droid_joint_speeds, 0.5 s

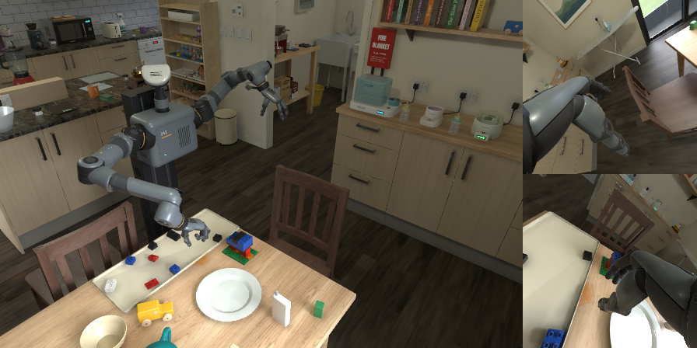R joints 63 81 -69 95 127 -59 -63, 564 -285 137, 0 1 -100, 20 98 1, 41, tips 16 19 124, 26 76 125, 6 76 125, -13 40 66. L joints 97 125 -69 115 -80 79 -151, 432 378 433, 1 0 -100, -97 -26 -1, 96, tips 17 13 122, 29 -106 123, 6 -107 125, -18 -107 121. Torso joints 605. Base. Camera 1451 -943 1106, -54 66 -52, 77 64 0

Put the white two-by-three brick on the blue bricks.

[-0.38, 0.48, 0.07, 0.08, 0.27, 0.17, -0.26, 0.56, 0.000, 0.000, 0.000, 0.000, 0.000, 0.000, 0.000, 0.000, 0.000, 0.000, 0.000, 0.000, 0.00, 0.00, 0.00, 0.00, 0.00, 0.00, 0.00, 0.00, 0.000, 0.000, 0.000, 0.000, 0.000, 0.000, 0.000, 0.000, 0.000, 0.000, 0.000, 0.000, 0.000, 0.000, 0.000, 0.000]
